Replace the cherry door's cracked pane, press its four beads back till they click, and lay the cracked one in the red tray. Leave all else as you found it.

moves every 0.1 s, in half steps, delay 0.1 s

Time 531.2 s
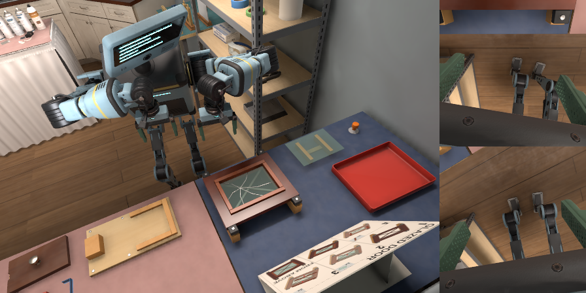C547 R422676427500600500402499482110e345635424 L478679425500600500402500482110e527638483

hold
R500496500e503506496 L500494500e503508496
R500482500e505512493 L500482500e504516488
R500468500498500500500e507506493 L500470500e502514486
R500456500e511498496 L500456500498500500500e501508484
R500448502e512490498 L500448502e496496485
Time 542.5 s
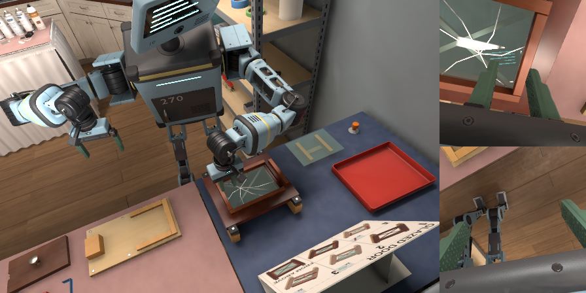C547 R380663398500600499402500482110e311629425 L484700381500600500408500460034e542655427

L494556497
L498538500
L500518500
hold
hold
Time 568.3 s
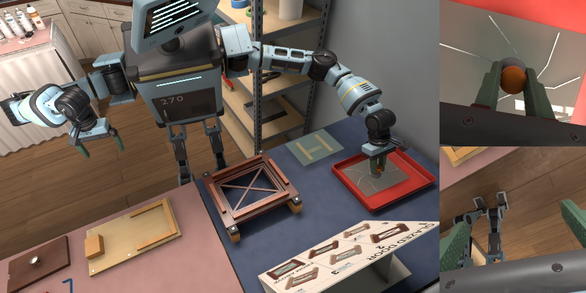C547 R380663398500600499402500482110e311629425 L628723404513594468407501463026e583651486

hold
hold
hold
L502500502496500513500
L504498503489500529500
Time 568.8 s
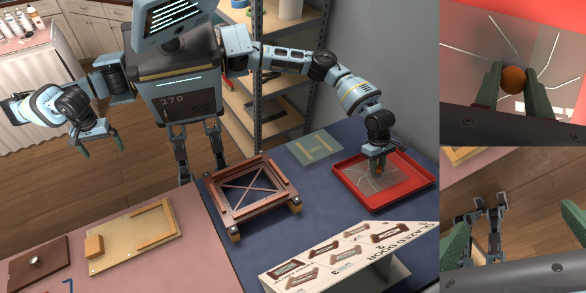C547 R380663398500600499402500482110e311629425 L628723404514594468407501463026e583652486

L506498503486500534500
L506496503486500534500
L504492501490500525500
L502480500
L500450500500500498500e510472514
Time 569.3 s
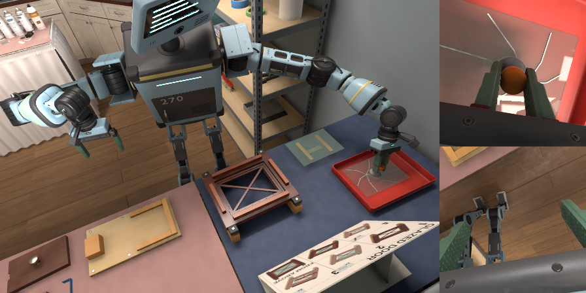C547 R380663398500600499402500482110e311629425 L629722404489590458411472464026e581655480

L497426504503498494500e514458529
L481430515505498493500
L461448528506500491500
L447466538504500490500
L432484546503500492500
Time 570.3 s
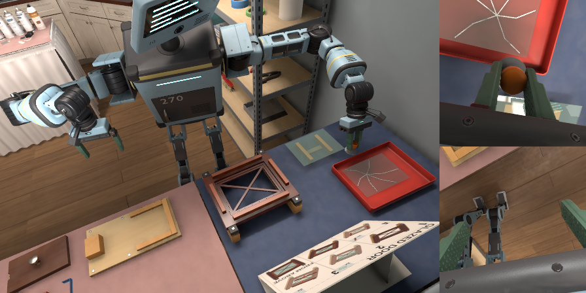C547 R380663398500600499402500482110e310629426 L603705422504593464409489461026e583636515

L414502557506500491500e483478552
L416502555506500491500
L420502554505500493500
L439500541503498494500
L470502519
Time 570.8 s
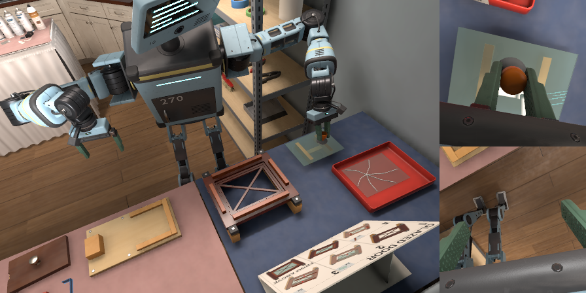C547 R380663398500600499402500482110e311629425 L580705438513594468408499460026e578628528

L493502505
hold
hold
L500524500
L502546498500502500500
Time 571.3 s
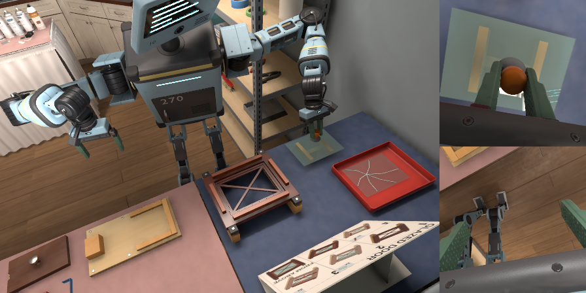C547 R380663398500600499402500482110e311629425 L576705441514594469409500459026e578627530

L503548496
L502540498
L500530500
L500520500
L500510500
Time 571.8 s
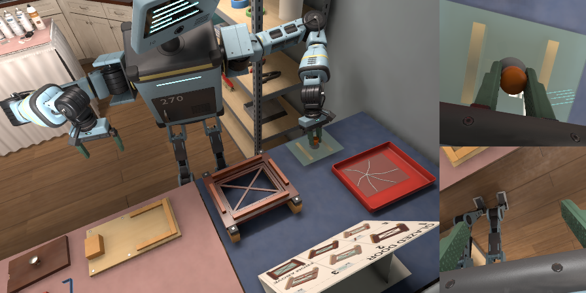C547 R380663398500600499402500482110e311629425 L576716440514594469408500460026e580630525

hold
hold
L500492500
L500470500
L500432498e490488527
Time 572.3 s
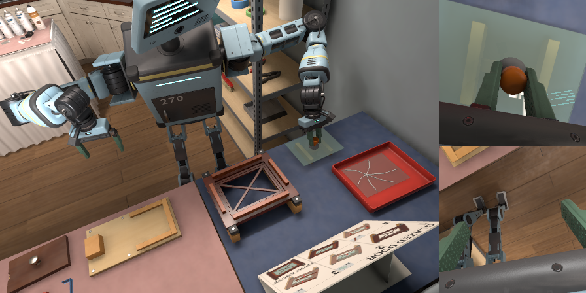C547 R380663398500600499402500482110e311629425 L576716440514594469408500460026e580630525

L493408495e489490531
L467414478
L442438458
L422466443
L413488437
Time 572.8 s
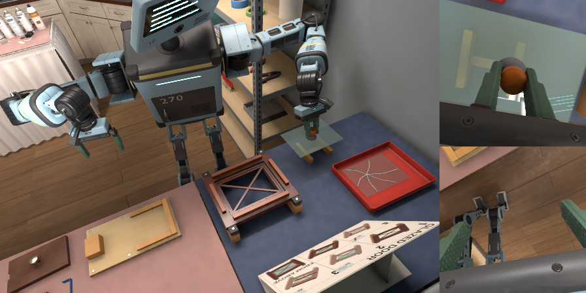C547 R380663398500600499402500482110e310629426 L567696434514594469408500460026e579629526

L411498435
L411500435
L409500436
L409500436
L409498434
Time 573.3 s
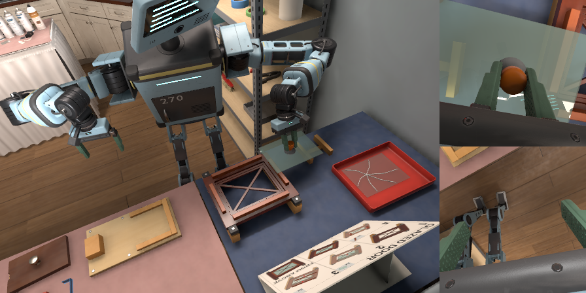C547 R380663398500600499402500482110e311629426 L543696416514594469408500460026e584644496

L409498434e470538373
L409498436498502500500
L411498437
L409500436
L411502439
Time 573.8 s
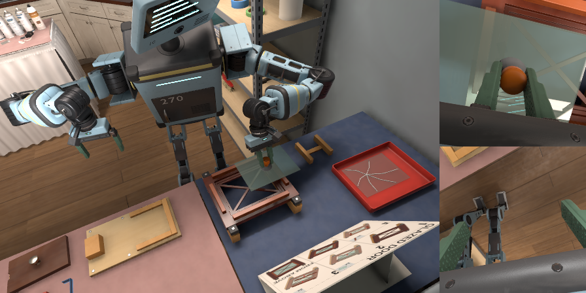C547 R380663398500600499402500482110e311629425 L518696398514594469408500460026e575655462

L424510447
L440522458e452514446
L467540478e472516475
L491548494e492520499
L500542502e499518508
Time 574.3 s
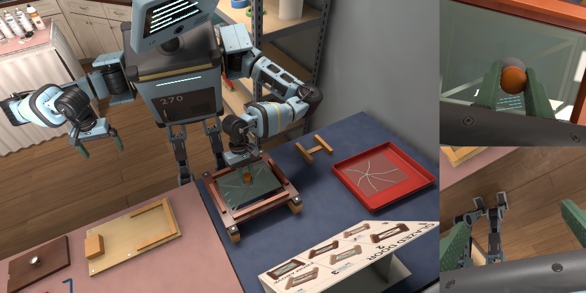C547 R380663398500600499402500482110e311629425 L502703387514594469408500461026e560661444

L502526502e499512506
L500512500e500504502
hold
hold
hold
L504498503504498499500
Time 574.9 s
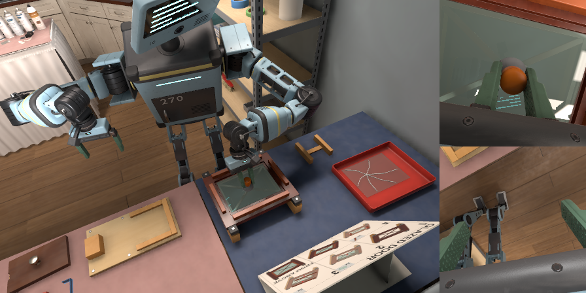C547 R380663398500600499402500482110e311629425 L502708387514594468408500461026e560663445

L505498505509498497500
L504500503
L500502500502500498500
L499502496
L498500489
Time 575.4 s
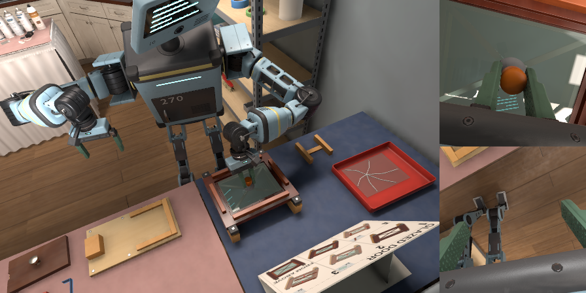C547 R380663398500600499402500482110e311629425 L503708388515595472408503460026e559663444

L497502491499500504500
L500504498497500506500
L502504500493500503500
L501506504492500499500
L499504504
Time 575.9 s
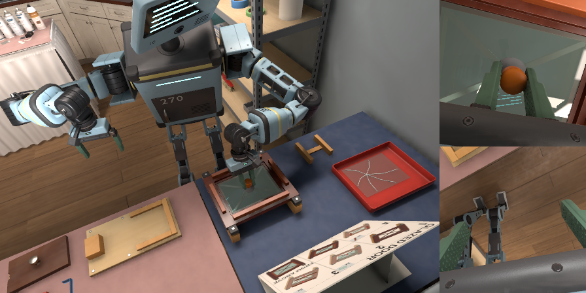C547 R380663398500600499402500482110e311629426 L503709386513595470408500460026e560664445

L499502504
L500502502
hold
hold
hold
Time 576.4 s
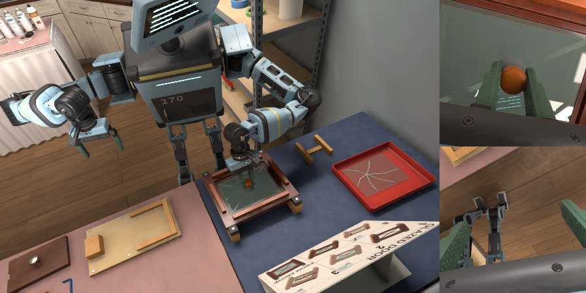C547 R380663398500600499402500482110e311629425 L503710387514594468408500460026e560664445

L504498503494500513500
L506498503487500528500
L506498503484500534500
L506498503487500532500
L504492501490500523500
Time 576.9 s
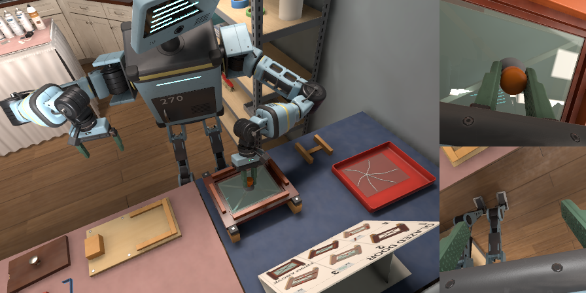C547 R380663398500600499402500482110e310629426 L503709388497592461410480461026e566665453

L504478501494498511500
L506450503500496502500
L515430509503492496500e509462493
L544446528505488497500
L573474547505486495500
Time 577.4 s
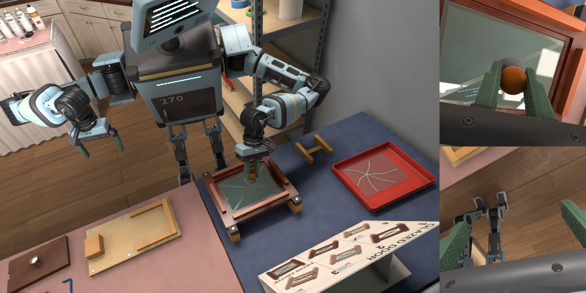C547 R380663398500600499402500482110e310629426 L507697390493590458414473457026e571661458

L590496557505486495500
L592506558505488495500
L592510558505488495500
L592510558505486497500
L592508560505486497500
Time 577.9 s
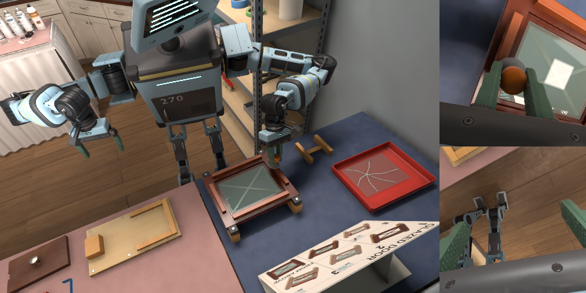C547 R380663398500600499402500482110e310629426 L529697404501592461418478447026e581653481

L592508560505488495500
L590508557505488495500
L592508558505486495500
L592508560505486495500
L592508560505486495500e487454577
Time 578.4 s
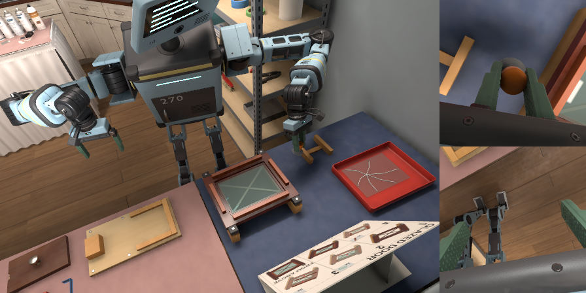C547 R380663398500600499402500482110e310629426 L557700421511593466426485435026e584639507

L592510560505486495500
L592508558505486495500
L592508560505488495500
L592508560503488496500
L592508560505486497500e481474543
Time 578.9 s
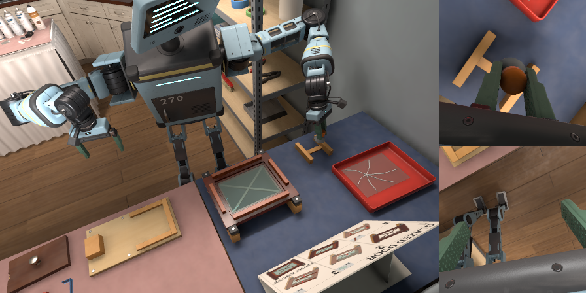C547 R380663398500600499402500482110e310629426 L580702436518594471433490426026e579627525

L590508559505486495500
L590508557505486495500
L592508560505488495500
L592508560505488495500
L590510559503486494500e491496515
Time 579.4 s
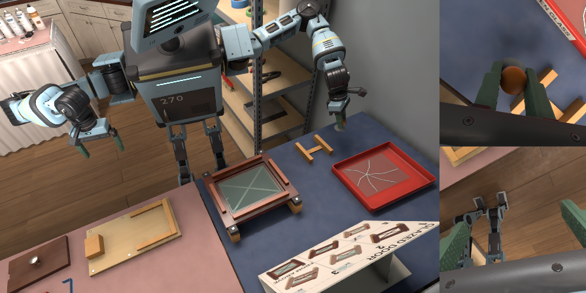C547 R380663398500600499402500482110e310629426 L608704454525594478444496418026e575621533

L586514557503488494500e497504508
L579518551503490494500
L559538538
L535558522
L516568511
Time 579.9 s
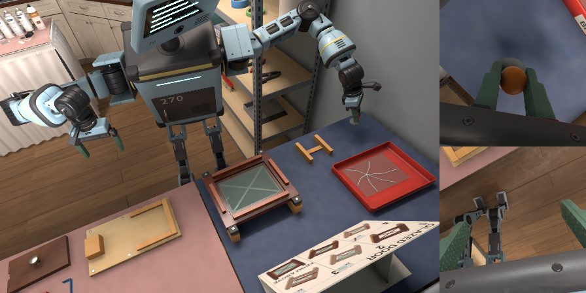C547 R380663398500600499402500482110e310629426 L628712467530594483451500413026e575621534

L504566503
L500548500
L498528500
L498514502
hold
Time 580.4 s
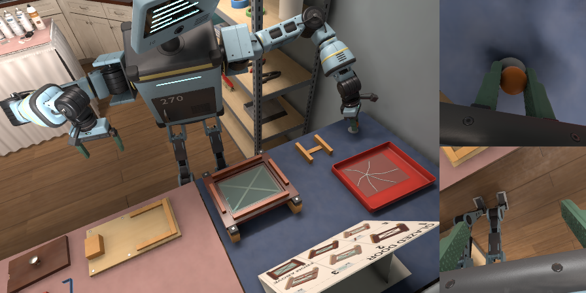C547 R380663398500600499402500482110e311629426 L629725468531594483451500413026e578626528

L500500500
hold
L500500500502500500518
hold
hold
hold
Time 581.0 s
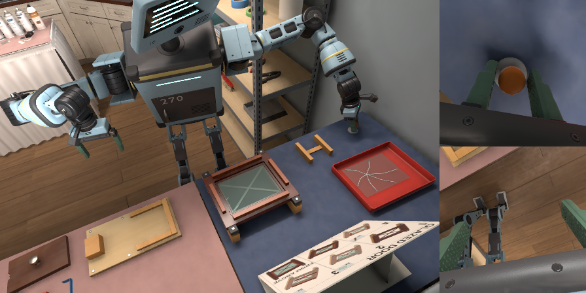C547 R380663398500600499402500482110e311629426 L629725468531594484451501413037e578626528

L500494500498500500494
L500464498
L499430496500500500500e485480528
L480418485502502500500e483480530
L461426465502508500500
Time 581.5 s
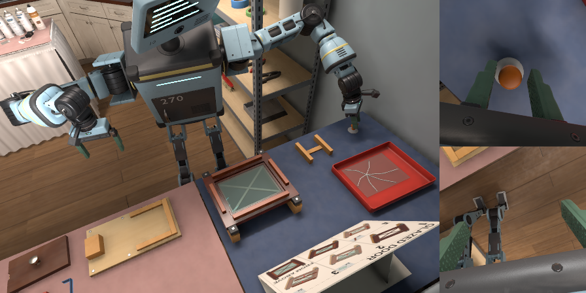C547 R380663398500600499402500482110e311629426 L629717468531594483451500413038e576624531

L442454446504522501500
L428478433508536501500
L422490430510544502500
L420492430508544499500
L420492430508544499500
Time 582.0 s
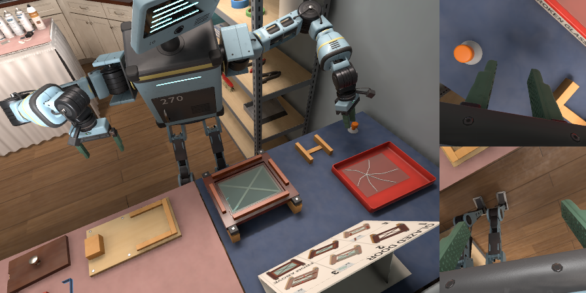C547 R380663398500600499402500482110e311629425 L612705453526595481431505428038e576622531

L421490428508544501500
L421490428508544501500
L420492430508544499500
L422492432508544499500
L420490432510544500500
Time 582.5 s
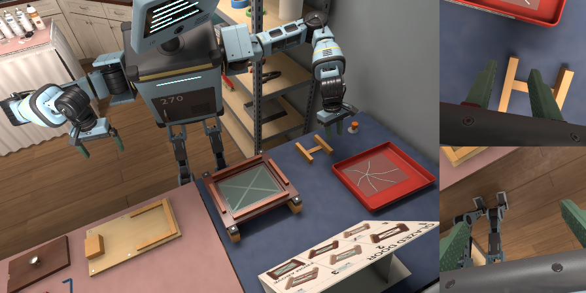C547 R380663398500600499402500482110e311629425 L590703434518596479407510463038e581629520

L420490430510542500500
L422490430508542501500
L422490430508544501500
L420492432508544499500e497546408
L420492432508544499500
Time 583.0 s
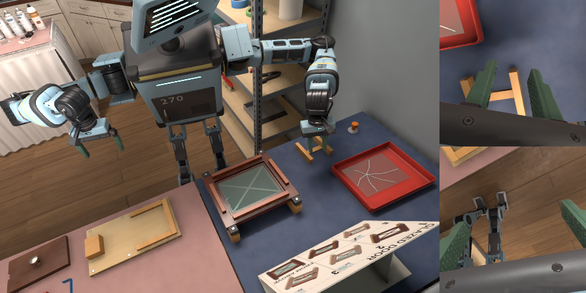C547 R380663398500600499402500482110e311629425 L568700415510598482401511505038e584645499

L422488430508544499500
L420490432508544499500
L422490432508542499500
L422492432508542499500
L422492432508544499500
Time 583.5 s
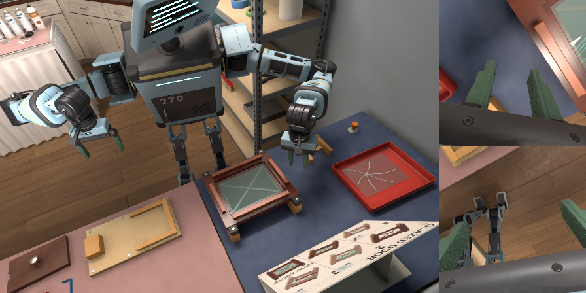C547 R380663398500600499402500482110e311629425 L546697396504599487412510547038e578654471

L422490432508544499500e449502404
L422490432508544499500e442494407
L422490432508542499500
L424490435508542501500
L429490440508540501500
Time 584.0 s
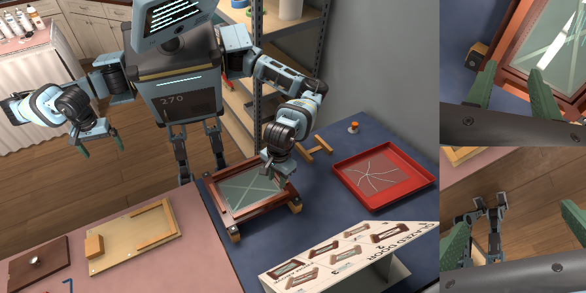C547 R380663398500600499402500482110e311629425 L524694377501600495439504579038e563655445

L439492450506534499500
L464496470502520498500
L489498490
hold
hold
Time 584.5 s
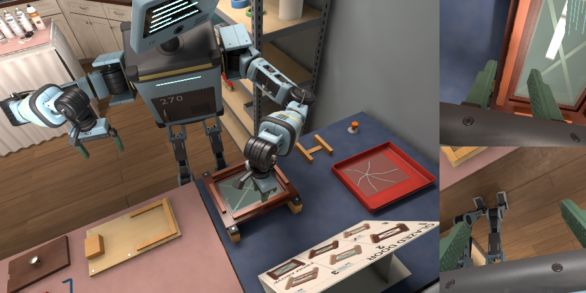C547 R380663398500600499402500482110e311629425 L511693367500600500460500592038e550653432

L500526500
L500550500
L502560502
L502556502
L502546502
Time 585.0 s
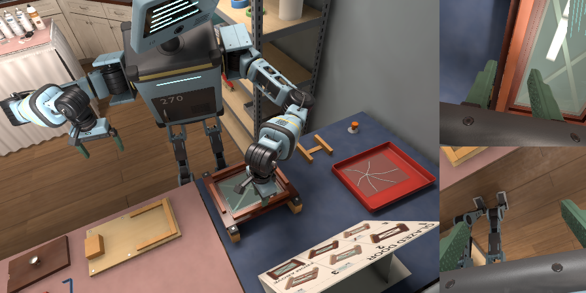C547 R380663398500600499402500482110e310629426 L512701367500600500460500592038e550657433

L500530500
L500514500
hold
hold
L500500500500500500462
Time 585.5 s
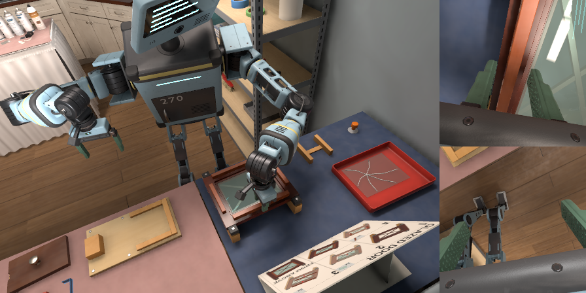C547 R380663398500600499402500482110e310629426 L512708367500600500460500592038e550661434

hold
hold
hold
hold
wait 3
L498494502500500502500
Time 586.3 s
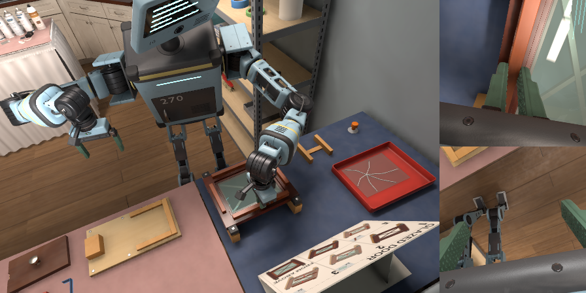C547 R380663398500600499402500482110e310629426 L512709367500600500460500592013e550661434

L493490507
L489490516497500504500
L486494526497500506500e520500515
L488500524
L493502519
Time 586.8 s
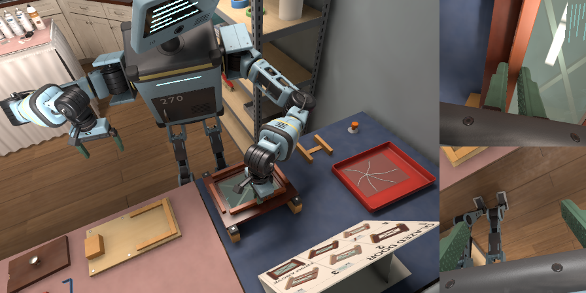C547 R380663398500600499402500482110e310629426 L509707371497600498460501592013e552661436

L496506512
L499510504
L504508501
L506504501
L506504501502500498500
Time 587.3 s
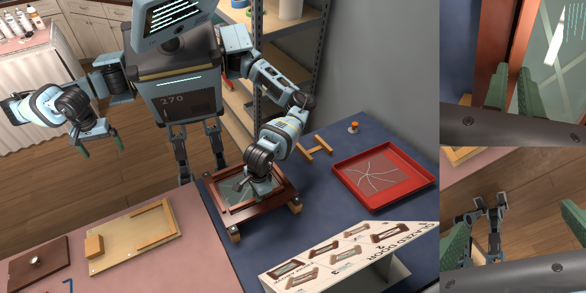C547 R380663398500600499402500482110e310629426 L509708373497600498460500592013e553662438

L500506500503500494500
L499508496
L499508494
L501504496
hold
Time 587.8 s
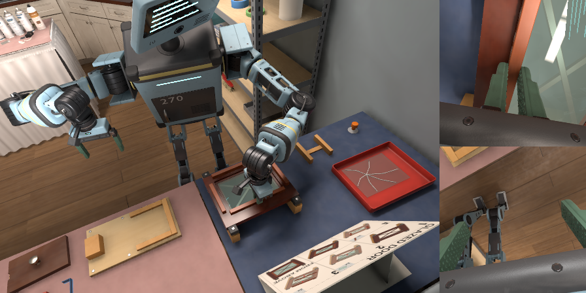C547 R380663398500600499402500482110e311629426 L510710372500600500460500592013e552662437

L498500500500500500500
hold
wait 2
L498508500
L498514500
L498520500
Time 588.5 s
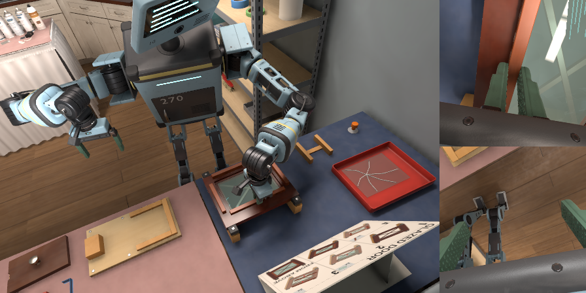C547 R380663398500600499402500482110e311629426 L510710372500600500460501592013e552662437

L498524500
L498526500
L498524500
L498514500
L498506500
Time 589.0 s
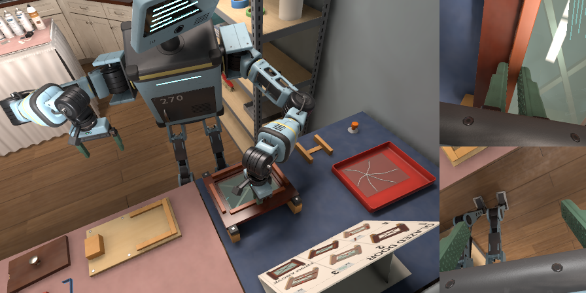C547 R380663398500600499402500482110e311629426 L510711372500600499460501592013e552663437

L498498500
L498494500
L498492500
hold
hold
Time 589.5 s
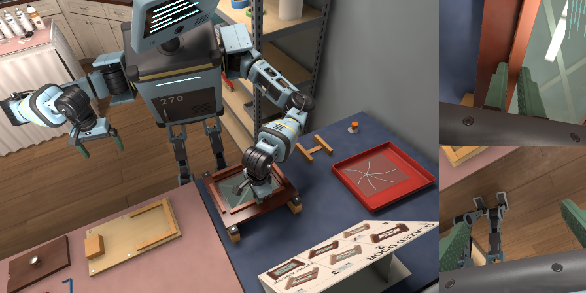C547 R380663398500600499402500482110e310629426 L509710372500600500460500592013e552662436

hold
L498504500
L498508500500500500510
L498508500500500500509
hold
L502500500
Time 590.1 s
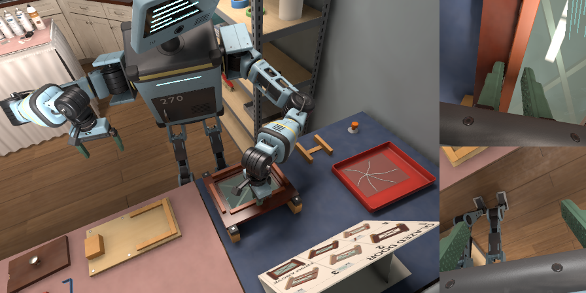C547 R380663398500600499402500482110e310629426 L509711372500600500460500592022e552663436

L502498500
L502486500
L500474500
L500480500
hold
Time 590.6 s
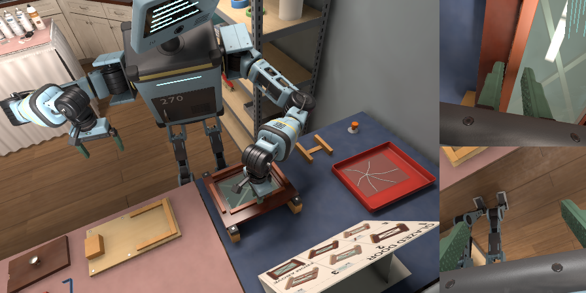C547 R380663398500600499402500482110e310629426 L509708372500600500460500592022e552661436

hold
hold
L500500500500500500478
hold
hold
hold
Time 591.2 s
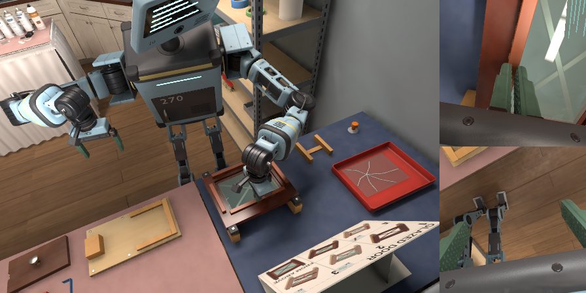C547 R380663398500600499402500482110e310629426 L509707372500600500460500592005e552661436

L500504500
L500512500
L500518500
L500520500
L500518500
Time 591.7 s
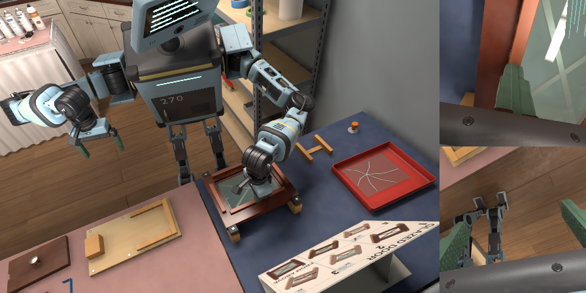C547 R380663398500600499402500482110e310629426 L509709372500600500460500592000e552662436

L500522500
L500526500
hold
L500518500
L500506500
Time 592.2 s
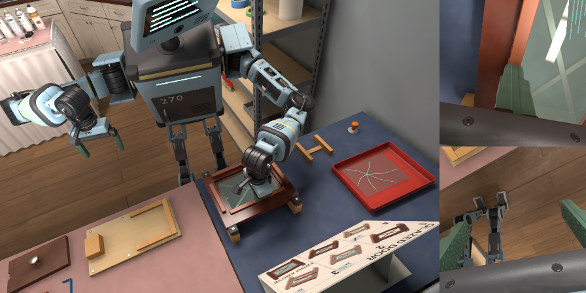C547 R380663398500600499402500482110e311629426 L509709372500600499460501592000e552662436

L500496500
L500488500
L500486500
hold
L500498500
